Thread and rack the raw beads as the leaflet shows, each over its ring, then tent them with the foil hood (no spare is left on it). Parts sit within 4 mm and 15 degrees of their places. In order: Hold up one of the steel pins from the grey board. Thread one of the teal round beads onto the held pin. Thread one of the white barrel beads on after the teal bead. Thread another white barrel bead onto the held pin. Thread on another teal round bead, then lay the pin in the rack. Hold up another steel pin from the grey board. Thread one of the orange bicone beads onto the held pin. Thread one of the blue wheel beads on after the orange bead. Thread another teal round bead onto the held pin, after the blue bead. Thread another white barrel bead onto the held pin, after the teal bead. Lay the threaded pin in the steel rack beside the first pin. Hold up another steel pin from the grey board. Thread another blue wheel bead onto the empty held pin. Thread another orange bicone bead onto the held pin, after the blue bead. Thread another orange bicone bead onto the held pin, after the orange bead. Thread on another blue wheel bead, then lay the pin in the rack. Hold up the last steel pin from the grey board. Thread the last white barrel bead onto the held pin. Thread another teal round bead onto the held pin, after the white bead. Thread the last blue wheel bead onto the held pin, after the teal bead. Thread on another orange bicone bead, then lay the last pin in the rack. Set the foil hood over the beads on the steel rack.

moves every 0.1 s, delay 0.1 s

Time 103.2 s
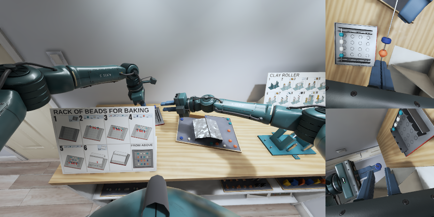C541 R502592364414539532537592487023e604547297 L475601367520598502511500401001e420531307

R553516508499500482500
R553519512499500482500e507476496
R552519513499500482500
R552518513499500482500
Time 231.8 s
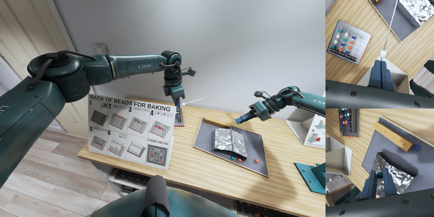C541 R589604354434575508574563526015e622544277 L516587356520598504520500402001e445526309

R470476508489511511500
R471476508489511511500
R471477507490511511500e498495505
R471477507490511512500
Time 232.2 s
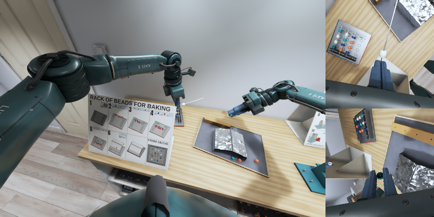C541 R577594357424564508565576503015e620543279 L516587356520598504520500402001e445526309

R471477507489511512500
R471477507489511511500
R470476507490511511500
R471476507490511511500
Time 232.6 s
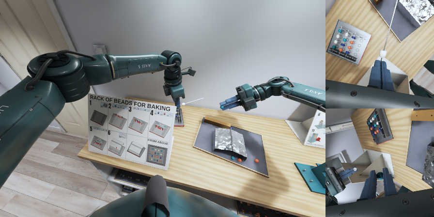C541 R564584360415552511550585481015e620542280 L516587356520598504520500402001e445526309

R471478507489511511500
R471480506489511511500
R474484504491509510500
R481491501494507507500
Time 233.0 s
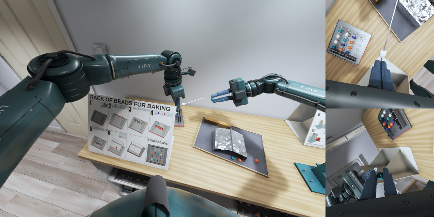C541 R552575362410541517532586461015e620542281 L516587356520598504520500402001e445526309

R489498499497504504500
R496500499
hold
R500500500500500500500
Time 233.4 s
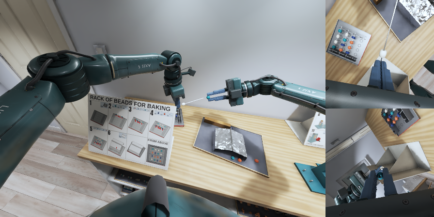C541 R549574362409538519527586457015e620542280 L516587356520598504520500402001e445526309

hold
R500501502
R499503504
R498504506
R498504506500500499500
R497503505
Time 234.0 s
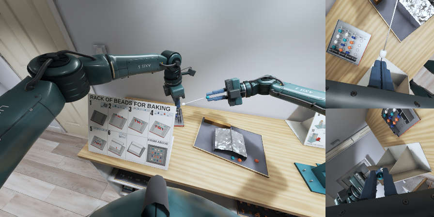C541 R549576364409538519527586457015e618543282 L516587356520598504520500402001e445526309

R496502503
R496502501
R494502499
R492502498
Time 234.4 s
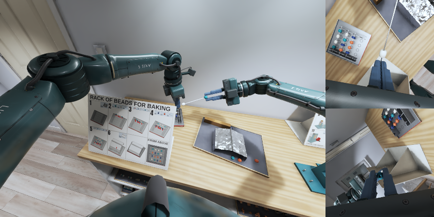C541 R547577365410539519528586457015e618543283 L516587356520598504520500402001e445526309

R489502498
R485503497e498498503
R479505496e497499504
R474506495e497499504
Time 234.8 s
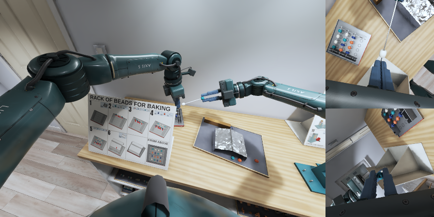C541 R542578364410539519528586457015e617543284 L516587356520598504520500402001e445526309

R471507494
R472505495
R477504495
R485504497
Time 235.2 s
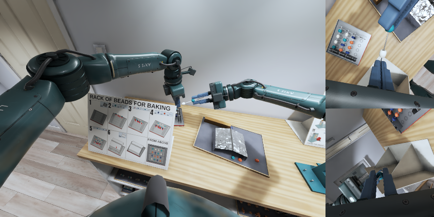C541 R530580362410539519528586457015e615543287 L516586356520598504520500402001e445526309

R493502499
hold
hold
R500500500500500500510
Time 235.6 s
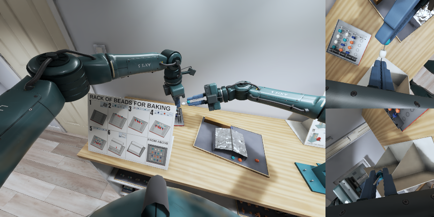C541 R527581361410539519528586457015e614543287 L516586356520598504520500402001e445526309

hold
hold
hold
R502499499
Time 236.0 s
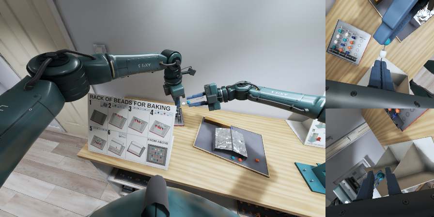C541 R527581361410539519528586457025e614543287 L516586356520598504520500402001e445526309

R509496498
R517492496499502499500
R524488492495506496500
R527486488491511493500
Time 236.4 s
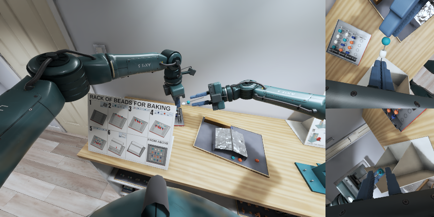C541 R534578359412542521528584453025e618540283 L516586356520598504520500402001e445526309

R529489489490513491500
R530496492489513490500
R531505498489513490500
R531511503489513490500
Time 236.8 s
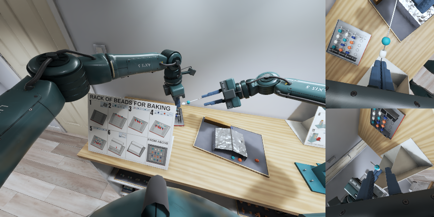C541 R546576356423557529528571436025e624533274 L516586356520598504520500402001e445526309

R531515505489512491500
R532517506489512491500
R532517507489513490500e499489500
R531517507489513490500
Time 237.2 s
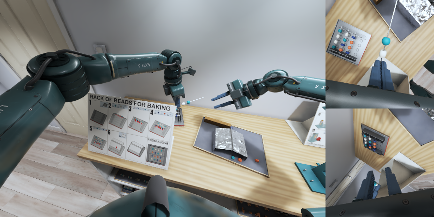C541 R560583358438572532524556421025e624530273 L516587356520598504520500402001e445526309

R531517507489513490500
R531519505489513490500
R530519506490513490500
R528521505490513490500e494501511
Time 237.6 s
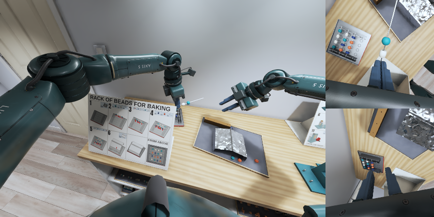C541 R573591361455584530514540409025e622527276 L516587356520598504520500402001e445526309

R527522505489513490500
R527524505489513490500
R526524505490513490500e490503516
R526524505490513490500e490508516
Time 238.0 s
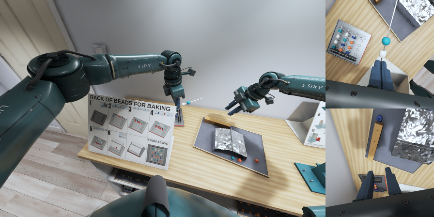C541 R584601363472593522500523403025e618528281 L516587356520598504520500402001e445526309

R526523505489513490500e486506520
R526524505489513490500e484505520
R525523505490513490500e484512521
R525525505490513490500
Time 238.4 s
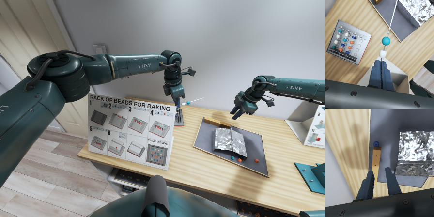C541 R595611366489599510484509402025e612532290 L516587356520598504520500402001e445526309

R523531504491511491500
R519537504492509493500
R512534502495505496500
R504525501499502498500
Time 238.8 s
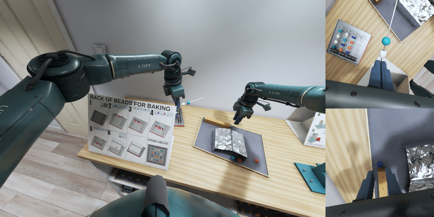C541 R602625367499600499471499404025e603541298 L516587356520598504520500402001e445526309

R501512500
R500504500
hold
hold
hold
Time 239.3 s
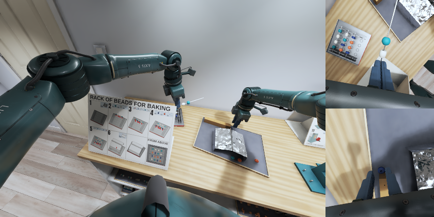C541 R603628367500600500471500404025e603543298 L516587356520598504520500402001e445526309

hold
R498504500
R497509500
R497513500
R499514500
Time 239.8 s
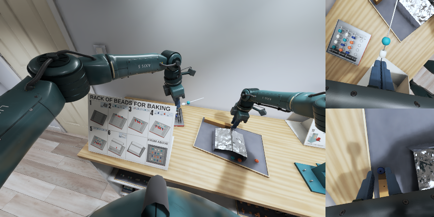C541 R602632367500600500471500404025e602544299 L516587356520598504520500402001e445526309

R500513499
R500510500
R500505500
hold
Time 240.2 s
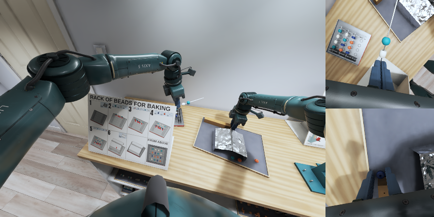C541 R602636367500600500471500404025e600547300 L516587356520598504520500402001e445526309

hold
R501500500500500500490
hold
hold
hold
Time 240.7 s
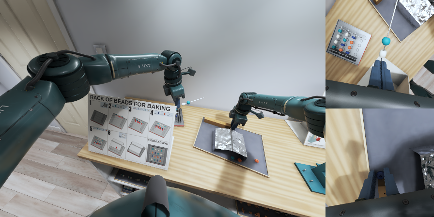C541 R602636367500600500471500404017e600547300 L516587356520598504520500402001e445526309

hold
R501499499500500500497
R502497499
R503492499
R503487499
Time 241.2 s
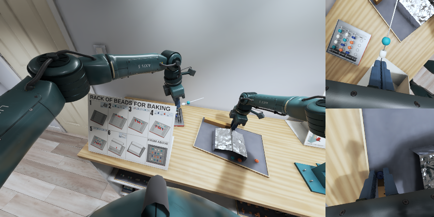C541 R602635367500600500471500404017e601546299 L516587356520598504520500402001e445526309

R501477499501499502500
R498469499502496504500
R494466499505492507500
R491470499507489511500
